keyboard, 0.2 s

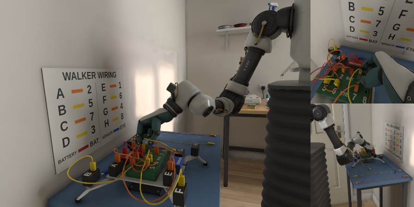R -42 229 553, -23 86 -45, -91 -2 41, 0, tips 14 37 124, 16 58 125, 7 45 63, -10 43 56, -22 41 51. Base. Camera 324, -1 16 99, 100 4 0

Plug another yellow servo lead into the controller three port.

> d1 f2 q1
